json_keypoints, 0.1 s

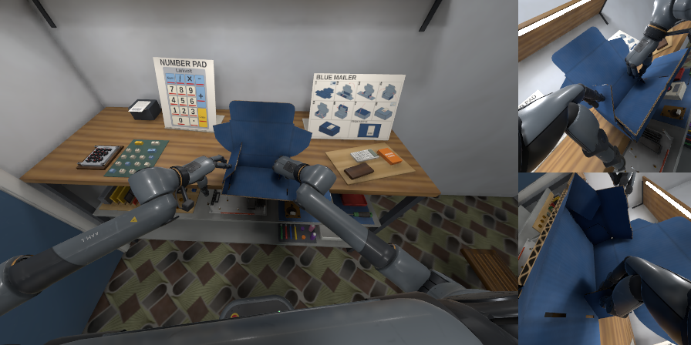R 571 -142 903, 55 -11 -83, 58 77 28, 0, tips 12 39 121, 24 51 125, 6 52 126, -14 43 56. L 509 103 968, 29 -21 -93, -72 60 -36, 96, tips 17 13 122, 29 -109 122, 6 -107 125, -13 -40 66. Base. Head -6 49. Camera 124 -6 1433, 65 -7 -76, -10 -100 0
{"right": {"points": [505.3, -128.8, 1002.8, 565.5, -150.1, 900.7, 577.0, -134.7, 906.3], "thumb": [11.5, 39.3, 121.3], "index": [23.9, 51.3, 124.6], "middle": [5.6, 52.0, 125.8], "ring": [-13.6, 43.0, 56.2]}, "left": {"points": [473.9, 128.3, 1079.6, 467.7, 137.3, 946.8, 550.7, 68.1, 988.9], "thumb": [16.6, 12.9, 121.6], "index": [29.4, -109.2, 122.1], "middle": [5.6, -107.1, 124.6], "ring": [-13.1, -40.2, 66.4]}, "base": [0.0, 0.0, 0.000], "head": [-0.100, 0.862]}

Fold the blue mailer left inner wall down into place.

{"right": {"points": [507.9, -130.3, 990.6, 565.6, -151.4, 887.0, 577.3, -136.1, 892.4], "thumb": [19.0, 63.8, 110.4], "index": [22.8, 35.4, 117.0], "middle": [5.6, 34.8, 115.7], "ring": [-13.6, 43.1, 56.1]}, "left": {"points": [450.7, 117.4, 1059.6, 457.6, 116.7, 926.5, 547.1, 67.9, 981.9], "thumb": [17.0, 12.3, 121.8], "index": [30.0, -112.6, 119.5], "middle": [5.6, -106.4, 124.4], "ring": [-13.1, -40.2, 66.0]}, "head": [-0.102, 0.862]}
